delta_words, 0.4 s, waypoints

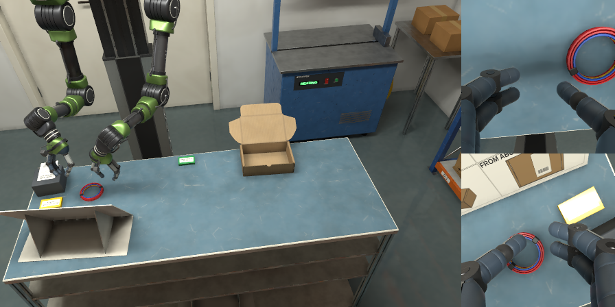R -727 1077 1032, -4 93 -37, -98 4 22, 23, tips 0 -21 146, 12 19 146, -12 19 147. L -562 1145 1073, 0 100 0, -100 0 9, 38, tips 0 28 146, 12 -27 147, -12 -27 147. Base. Camera 2055, -2 69 72, 100 3 0

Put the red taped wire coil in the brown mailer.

R right 1 tipaway 0t500500500i500500500m500500500 L right 1 tipaway 0 close 1i500500500m500500500 B499442499
